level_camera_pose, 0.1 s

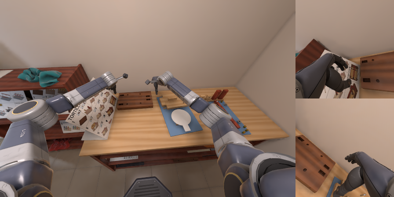R 56 509 620, -4 98 18, -22 -19 96, 96, tips 15 -12 123, 21 106 124, 4 106 125, -13 107 122, -28 104 102. L -257 493 565, -2 99 14, 53 13 -84, 34, tips 15 -22 124, 24 -71 125, 6 -71 125, -10 -40 67, -21 -39 59. Base. Camera 733, 0 72 70, 100 0 0
R514627405496598518478481596096t500500500i500500500m500500500r500500500l500500500 L436623391498599514553513416034t500500500i500500500m500500500r500500500l500500500 B500500500

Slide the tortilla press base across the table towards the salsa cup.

R507635412494597522476477594096 L436634396495598520536520409034t500501501
